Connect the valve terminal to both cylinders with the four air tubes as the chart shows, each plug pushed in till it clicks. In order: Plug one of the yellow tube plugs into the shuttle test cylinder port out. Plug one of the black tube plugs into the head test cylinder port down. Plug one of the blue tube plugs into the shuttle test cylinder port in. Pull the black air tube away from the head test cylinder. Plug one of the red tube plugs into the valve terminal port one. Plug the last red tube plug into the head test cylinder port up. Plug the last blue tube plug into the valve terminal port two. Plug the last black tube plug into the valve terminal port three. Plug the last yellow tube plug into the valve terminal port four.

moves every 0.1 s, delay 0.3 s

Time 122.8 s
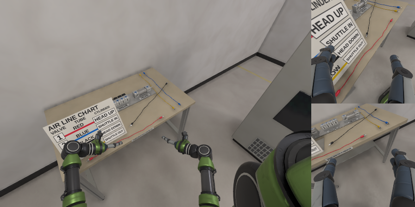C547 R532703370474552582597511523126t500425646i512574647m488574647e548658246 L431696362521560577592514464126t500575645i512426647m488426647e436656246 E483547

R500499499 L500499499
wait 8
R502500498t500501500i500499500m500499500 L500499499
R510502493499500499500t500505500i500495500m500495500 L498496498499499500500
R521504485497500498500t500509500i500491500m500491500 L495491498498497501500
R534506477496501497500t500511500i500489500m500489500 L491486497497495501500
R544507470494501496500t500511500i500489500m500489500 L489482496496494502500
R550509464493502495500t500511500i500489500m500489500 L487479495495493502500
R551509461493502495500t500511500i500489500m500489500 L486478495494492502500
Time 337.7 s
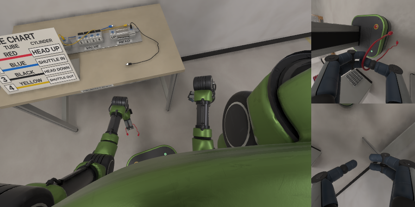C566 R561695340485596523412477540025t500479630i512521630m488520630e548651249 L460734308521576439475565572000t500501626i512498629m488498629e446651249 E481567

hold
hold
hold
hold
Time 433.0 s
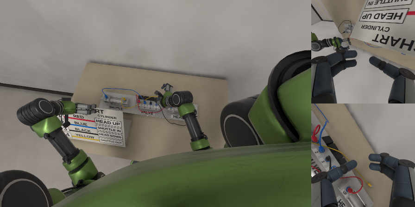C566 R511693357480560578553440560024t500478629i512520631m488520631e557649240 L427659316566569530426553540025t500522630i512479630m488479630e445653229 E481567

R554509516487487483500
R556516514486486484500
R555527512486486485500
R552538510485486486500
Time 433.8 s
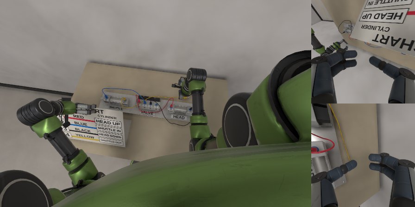C566 R544705367488585551510450586024t500478629i512520631m488520631e549653267 L427659316566569530426553540025t500522630i512479630m488479630e445653229 E481567

R521547502482489490500
R517538501484490492500
R511528500486492493500
R507520499489494495500
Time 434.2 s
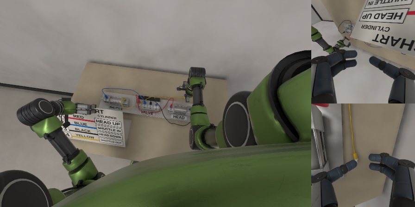C566 R553722368492594532493468594024t500478629i512520631m488520631e550651281 L427659316566569530426553540025t500522630i512479630m488479630e445653229 E481567

R504512498
hold
R501501499499499499500
hold
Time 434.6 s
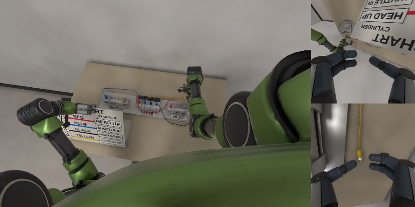C566 R556730368496598519485480597024t500478629i512520631m488520631e551650289 L427659315566569530426553540025t500522630i512479630m488479630e445653229 E481567

hold
hold
R498511499
R496521498499500500500
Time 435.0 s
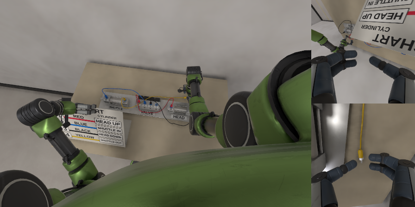C566 R556731368497598517483482597024t500478629i512520631m488520631e551649292 L427659315566569530426553540025t500522630i512479630m488479630e445653229 E481567

R496526498
R498523499
R500517500
R500512499t500504500i500497499m500497499
R500507499t500502499i500498499m500498499
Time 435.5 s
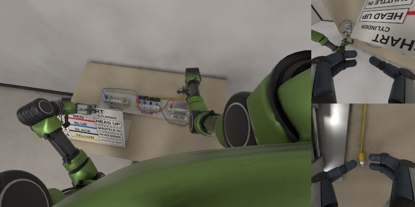C566 R556736367497599516483483597024t500478629i512520631m488520631e551648294 L427659315566569530426553540025t500522630i512479630m488479630e445653229 E481567

R500504499t500503501i500497500m500496500
R500503499t500504500i500495500m500495500
Rt500504501m500495500
Rt500504501i500495500m500495500
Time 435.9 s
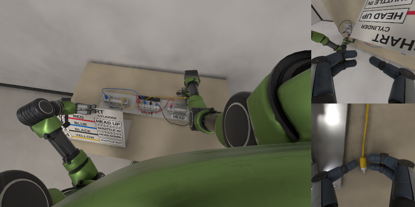C566 R555741367497599516483483597021t500481629i512518630m488518631e551647296 L427659315566569530426553540025t500522630i512479630m488479630e445653229 E481567

R500502500t500504501i500495500m500495500
Rt500501501i500495500m500499500
Rt500499501i500499500
Rt500502499i500498498m500497498
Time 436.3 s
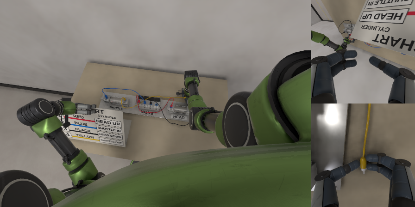C566 R555741368497599516483484597010t500486629i512513630m488513631e551647297 L427659316566569530426553540025t500522630i512479630m488479630e446653229 E481567

Rt500505497i500496497m500494497
R500500499t500507497i500494497m500493497
R500496499t500507497
R501489499
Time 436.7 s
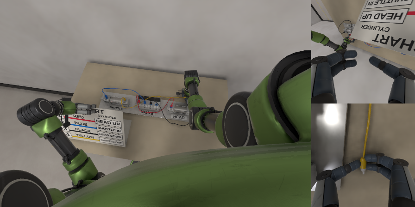C566 R555741368497599516483483597008t500487628i512512630m488513631e551647297 L427659316566569530426553540025t500522630i512479630m488479630e445653229 E481567

R501482499t500505498i500496498m500495498
R499473500503502501500t500504498
R496466501507505504500
R491459501512508506500
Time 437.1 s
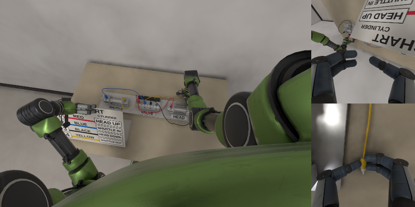C566 R555740367497599516483483597006t500488628i512511630m488512631e551648295 L427659315566569530426553540025t500522630i512479630m488479630e445653229 E481567

R485451501516510508500
R480446498518512509500t500506497i500495497m500494497
R475441495519512510500
R469440491519513510500
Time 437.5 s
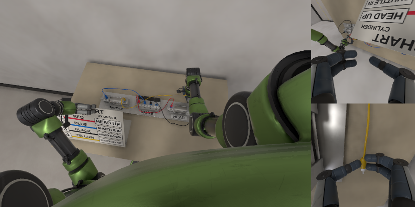C566 R554730368495597524489475596007t500488628i512511630m488512631e551650286 L427659315566569530426553540025t500522630i512479630m488479630e445653229 E481567

R464440488518513511500
R458445486517514511500
R453454484516514512500
R448465482516514513500
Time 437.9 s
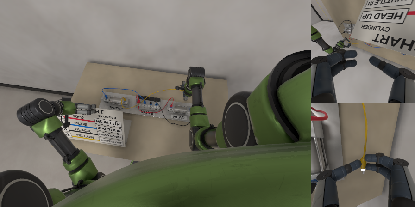C566 R547714368490590541503459591006t500488628i512511630m488512631e550652274 L427659315566569530426553540025t500522630i512479630m488479630e445653229 E481567

R446476481516514514500
R449484479516514515500
R453490478516513516500
R460494478515512518500
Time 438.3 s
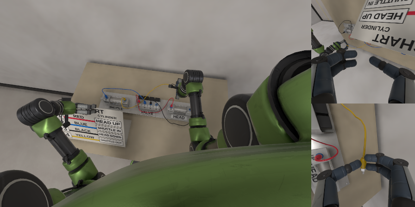C566 R531697364488579560524443579006t500488628i512511630m488512631e551652256 L427659316566569530426553540025t500522630i512479630m488479630e445653229 E481567

R466497478515510519500
R473499479514510520500
R478500479514509520500
R481500479514509520500
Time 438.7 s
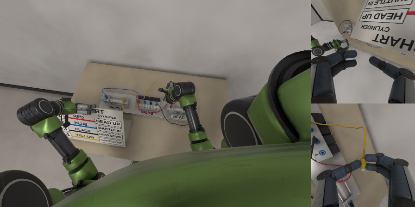C566 R518694358486567573542437566006t500488628i512511630m488511631e555651246 L427659316566569530426553540025t500522630i512479630m488479630e445653229 E481567

R484501479514508520500
R486501479514508521500
R488501479513508521500
R489500479513509521500
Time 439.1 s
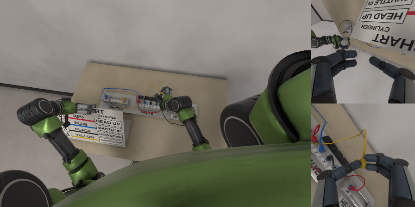C566 R510693353482552583561439551006t500488628i512511630m488511631e561647235 L427659316566569530426553540025t500522630i512479630m488479630e445653229 E481567

R489501479513509520500
R490502480513510519500
R490503480513510519500
R491507481512510518500t500504498i500496498m500496498
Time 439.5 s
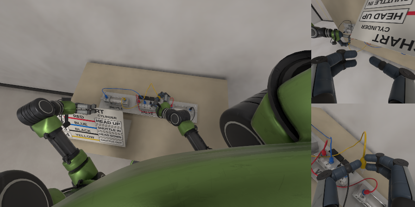C566 R505693347480536591578449537006t500488628i512511630m488511631e570643229 L427659316566569530426553540025t500522630i512479630m488479630e445653230 E481567

R491510481513510518500
R490516482513511518500
R489523483513512518500
R490529485512513517500
